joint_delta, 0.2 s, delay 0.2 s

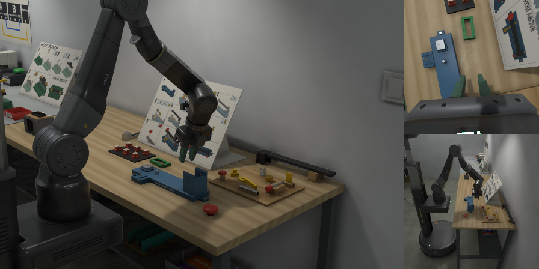R joints 8 34 95 27 53 73, 489 -35 77, 5 36 -93, 99 -13 0, 28. Torso joints 413. Base. Camera -596 -1212 668, 67 68 -30, 72 -70 2

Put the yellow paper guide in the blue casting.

R541553393369528595500
